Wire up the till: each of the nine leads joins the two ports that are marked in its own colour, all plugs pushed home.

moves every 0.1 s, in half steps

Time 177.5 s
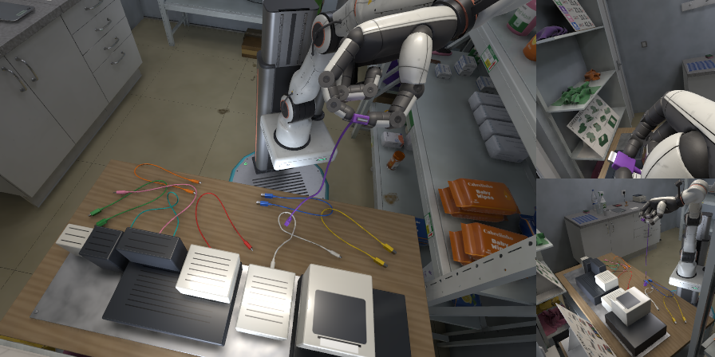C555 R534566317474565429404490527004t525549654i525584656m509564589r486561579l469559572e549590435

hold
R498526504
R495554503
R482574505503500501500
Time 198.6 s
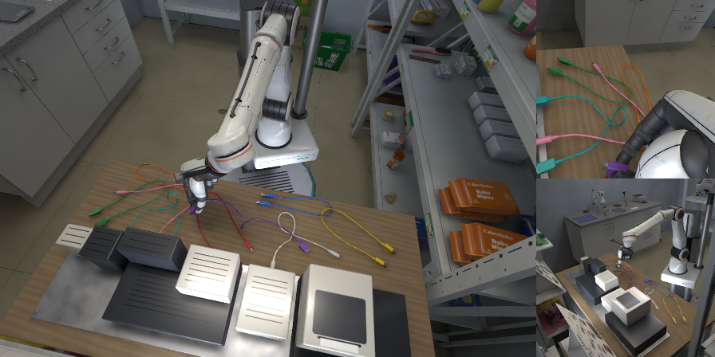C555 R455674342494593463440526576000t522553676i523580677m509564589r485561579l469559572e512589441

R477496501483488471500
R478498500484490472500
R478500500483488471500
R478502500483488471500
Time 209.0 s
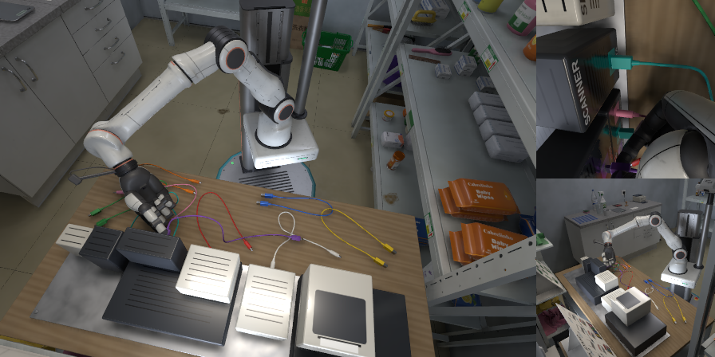C555 R436677322568507427496600507000t520553676i523581678m509564589r485561579l469559572e476604428

hold
R504498492
R503498491
Rt506517494
hold
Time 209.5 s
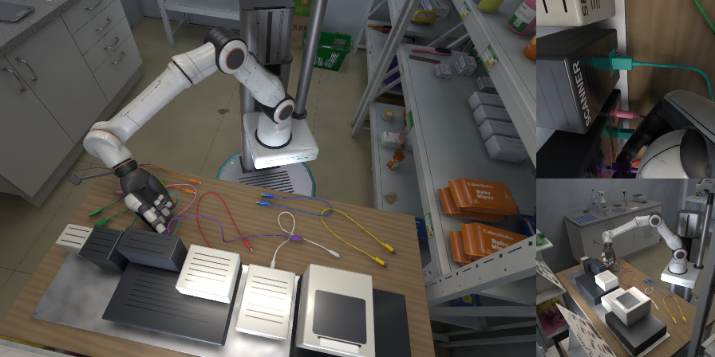C555 R435677322568508427496600507000t519554675i523581678m509564589r485561579l469559572e475604428

R504496492
hold
hold
R507496496
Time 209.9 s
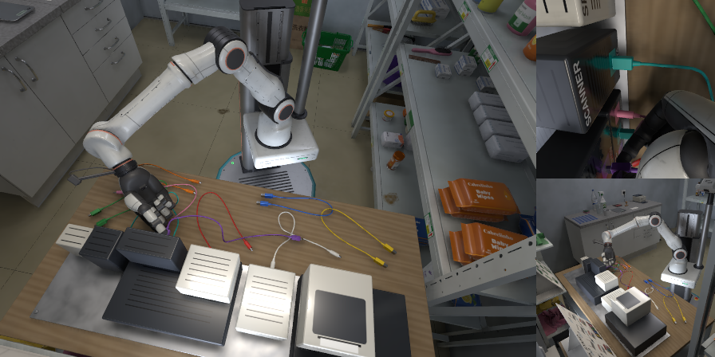C555 R435677322568508427496600507000t519554675i523581678m509564589r485561579l469559572e475604428

R506496498
R506496501
R505498504
R502496506
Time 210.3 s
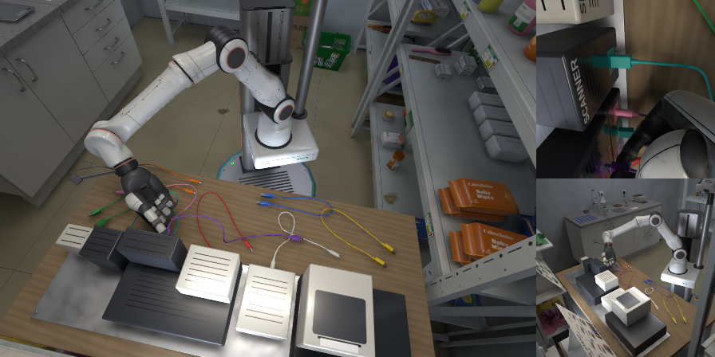C555 R436677322567507427496600507000t522553676i523581678m509564589r485561579l469559572e476603429

R498494508
hold
hold
hold
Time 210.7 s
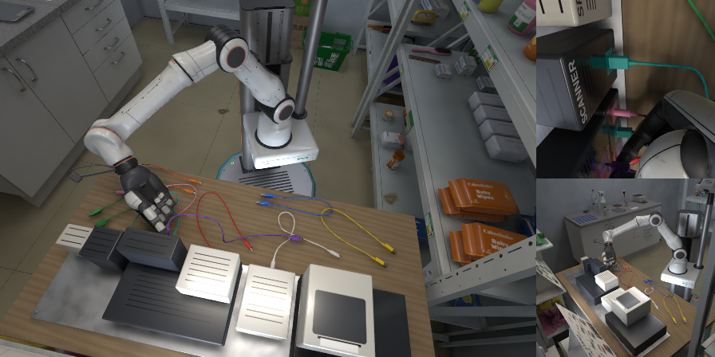C555 R435676323567507427496600507000t522553676i523581678m509564589r485561579l469559572e476603429

R503498501498502501500
R502500499496504505500
R501500497
R502498496
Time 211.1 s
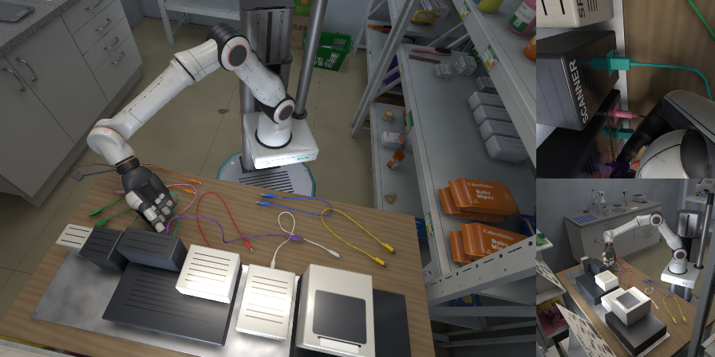C555 R435676322566507425494600505000t522553676i523581678m509564589r485561579l469559572e477602430

R501498494t502517495
R501498494
hold
hold
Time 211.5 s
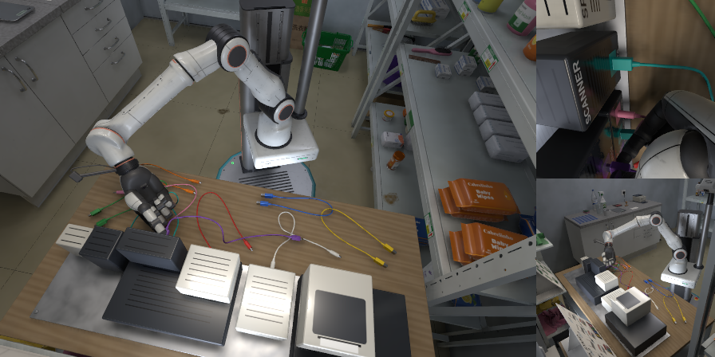C555 R435677322566508425494600505000t521553676i523581678m509564589r485561579l469559572e477602429

R502496496502502499500t504518493i504480492
R504496495504502499500t504519493i504479492
R504494492504500499500t504520493i504478492
R503494491504500499500i503478491
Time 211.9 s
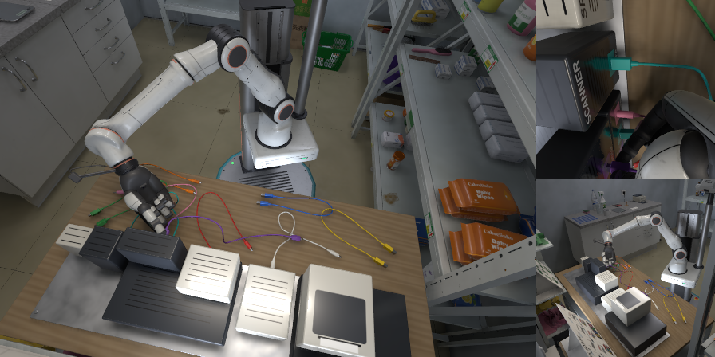C555 R435676321566509425495600508000t521554676i524581678m509564589r485561579l469559572e477603429

hold
hold
hold
hold
R503498491500502493500t505522492i504475490
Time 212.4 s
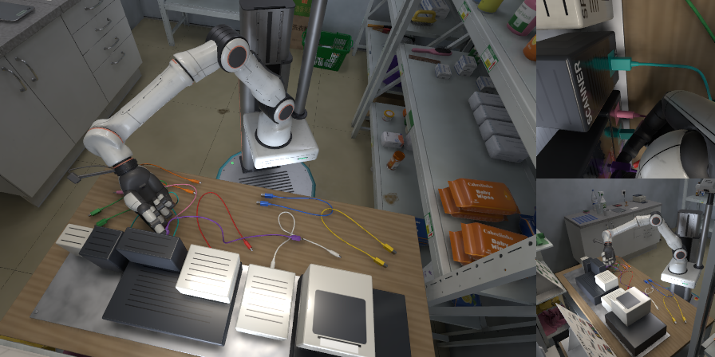C555 R435676321566510425495599509000t521554676i523581678m509564589r485561579l469559572e477603429

R503498491500502486500
R502500489499502481500t506523491i505474489
R502500489500502486500
R505496489501500504500
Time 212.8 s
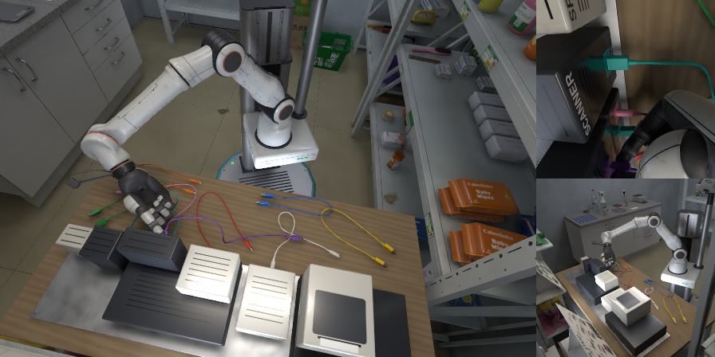C555 R435677320565504424506599510000t521554675i524581678m509564589r485561579l469559572e474605427

R504492492502500521500
R504490495502500518500
R504494495
hold
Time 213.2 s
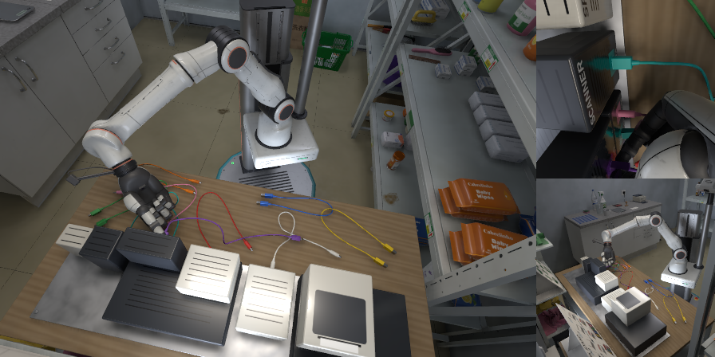C555 R435676320565511425496599511000t522554675i525581678m509564589r485561579l469559572e477603428

hold
R503496493
R502496492
hold
R502496492
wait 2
R502498496t503511496i501486495
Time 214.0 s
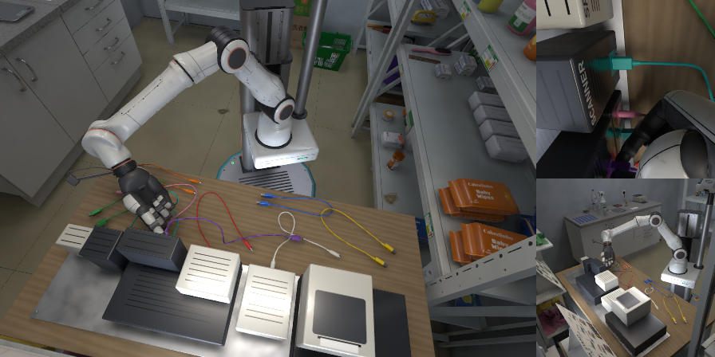C555 R435676320565511425496599511000t521554675i524581678m509564589r485561579l469559572e477603428

R503498501t501500500i500499500
Rt500499500i500501500
R503496501t500499500i501502500
Rt500499500i500502500
Rt500498500i500502500
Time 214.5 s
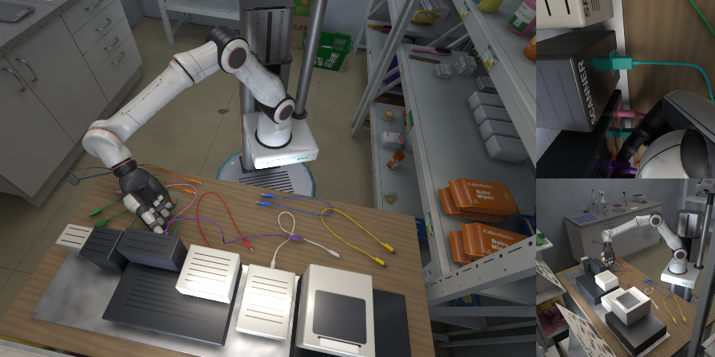C555 R435676320565511425496599511001t522552676i525584678m509564589r485561579l469559572e477603428

R502498503t500497500i500502500
hold
Rt500497500i499501500m500500503r500499502l500499502
Rt500497501i498501500m500498510r500497509l501497508
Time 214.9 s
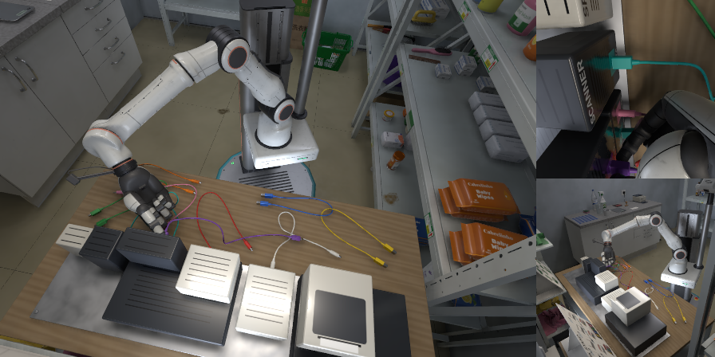C555 R435676320565511425496599511005t521549676i524586678m509564589r485561580l468559572e477603428

Rt500497501i498501500m500500508r501499507l500499506
Rm500500504r501499504l500499503
Ri499501500m500498506r500500503l502498504
Rt500499500m500498506l502498506
